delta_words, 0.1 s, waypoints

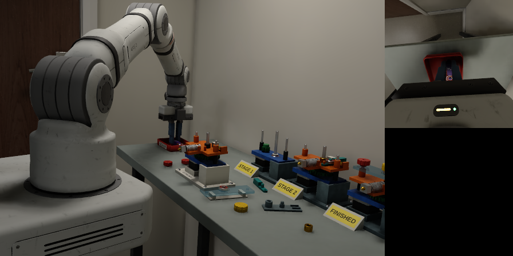R -45 329 1396, 0 100 -1, 89 1 46, 13. Base. Camera 349, 1 20 98, 100 -5 0

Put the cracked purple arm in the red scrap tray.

R right 0 tipaway 0 open 13 B500500500
